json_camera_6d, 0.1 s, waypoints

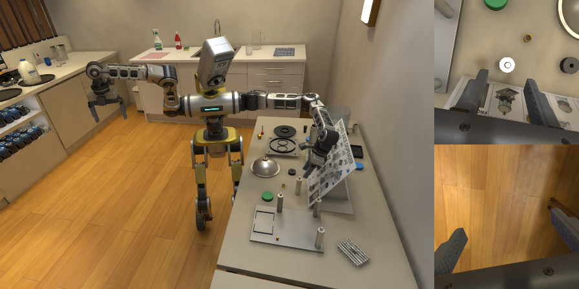R -462 -117 1114, 8 83 55, 99 -12 4, 110. L 412 126 1187, -26 75 60, 25 -55 80, 48. Base. Camera 941, -8 -83 -55
{"right": {"position": [-0.462, -0.117, 1.114], "rotation": [-0.104, -0.541, 0.834, 0.992, -0.122, 0.044], "gripper": 0.110}, "left": {"position": [0.412, 0.126, 1.187], "rotation": [-0.932, -0.358, 0.047, 0.251, -0.550, 0.796], "gripper": 0.048}, "base": [0.000, 0.000, 0.000]}

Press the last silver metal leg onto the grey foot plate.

{"right": {"position": [-0.462, -0.116, 1.115], "rotation": [-0.095, -0.543, 0.834, 0.992, -0.117, 0.037], "gripper": 0.110}, "left": {"position": [0.412, 0.126, 1.187], "rotation": [-0.930, -0.362, 0.064, 0.268, -0.549, 0.792], "gripper": 0.048}, "base": [0.000, 0.000, 0.000]}
